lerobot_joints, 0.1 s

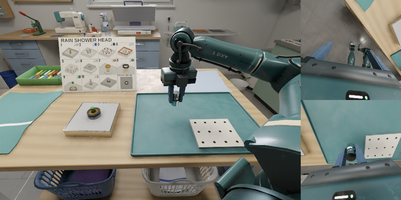R joints 93 74 -81 108 -86 101 -122, 406 -374 131, 0 -1 -100, -41 -91 1, 28. L joints 119 44 -97 87 -70 104 -136, 481 244 253, 0 0 -100, 0 -100 0, 110. Torso joints 376. Base. Head -35 36. Camera 102 -50 440, 67 -46 -59, -57 -82 0
{"right_j1.pos": 92.7, "right_j2.pos": 74.4, "right_j3.pos": -80.6, "right_j4.pos": 108.2, "right_j5.pos": -85.8, "right_j6.pos": 101.4, "right_j7.pos": -121.7, "right_grip.pos": 25, "left_j1.pos": 118.8, "left_j2.pos": 44.2, "left_j3.pos": -97.3, "left_j4.pos": 86.8, "left_j5.pos": -70.0, "left_j6.pos": 103.9, "left_j7.pos": -136.2, "left_grip.pos": 100, "t1.pos": 376.1, "forward.pos": 0.0, "left.pos": 0.0, "turn_left.pos": 0.0, "pan.pos": -34.5, "tilt.pos": 35.9}

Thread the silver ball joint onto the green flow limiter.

{"right_j1.pos": 92.0, "right_j2.pos": 65.0, "right_j3.pos": -80.2, "right_j4.pos": 104.1, "right_j5.pos": -86.4, "right_j6.pos": 100.8, "right_j7.pos": -122.9, "right_grip.pos": 0, "left_j1.pos": 118.7, "left_j2.pos": 44.2, "left_j3.pos": -97.3, "left_j4.pos": 86.8, "left_j5.pos": -70.0, "left_j6.pos": 103.9, "left_j7.pos": -136.2, "left_grip.pos": 100, "t1.pos": 376.3, "forward.pos": -0.1, "left.pos": 0.2, "turn_left.pos": 0.0, "pan.pos": -34.5, "tilt.pos": 35.9}
